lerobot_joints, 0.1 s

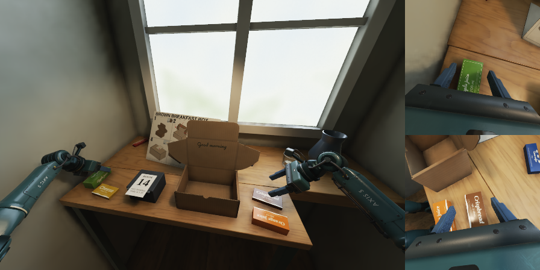R joints 46 40 -34 84 -97 81 -49, 551 -197 1002, 18 60 -78, 96 -28 0, 82. L joints 30 54 -3 57 -117 60 -25, 557 620 955, 63 2 -78, 4 -100 1, 72. Torso joints 473. Base. Camera 120 15 1430, 87 15 -46, 17 -99 0
{"right_j1.pos": 45.9, "right_j2.pos": 39.5, "right_j3.pos": -34.1, "right_j4.pos": 84.0, "right_j5.pos": -96.7, "right_j6.pos": 81.1, "right_j7.pos": -49.3, "right_grip.pos": 75, "left_j1.pos": 29.6, "left_j2.pos": 54.1, "left_j3.pos": -3.5, "left_j4.pos": 57.4, "left_j5.pos": -116.7, "left_j6.pos": 59.9, "left_j7.pos": -25.0, "left_grip.pos": 65, "t1.pos": 473.0, "forward.pos": 0.0, "left.pos": 0.0, "turn_left.pos": 0.0}

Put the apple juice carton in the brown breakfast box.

{"right_j1.pos": 45.9, "right_j2.pos": 39.6, "right_j3.pos": -34.1, "right_j4.pos": 84.0, "right_j5.pos": -96.7, "right_j6.pos": 81.1, "right_j7.pos": -49.4, "right_grip.pos": 75, "left_j1.pos": 30.0, "left_j2.pos": 53.3, "left_j3.pos": -3.9, "left_j4.pos": 55.8, "left_j5.pos": -116.8, "left_j6.pos": 58.8, "left_j7.pos": -26.0, "left_grip.pos": 65, "t1.pos": 473.0, "forward.pos": -0.1, "left.pos": 0.2, "turn_left.pos": 0.0}
